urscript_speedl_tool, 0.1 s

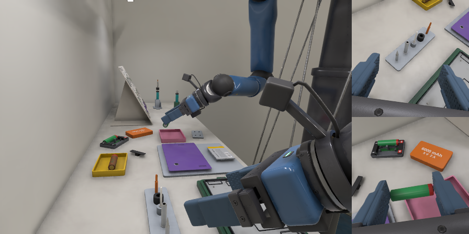R -24 183 744, -82 55 13, 14 -2 99, 64. L 63 167 250, -60 57 56, 68 0 73, 88. Base. Camera 277, 1 24 97, 100 -3 0

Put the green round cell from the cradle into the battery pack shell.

speedl(in_tool([0.078, -0.136, 0.146, -0.27, 0.10, 0.01]), a=5) # right
rq_move(110) # right
speedl(in_tool([0.000, 0.000, 0.000, 0.00, 0.00, 0.00]), a=5) # left
rq_move(16) # left
set_base([0.000, 0.000, 0.00])
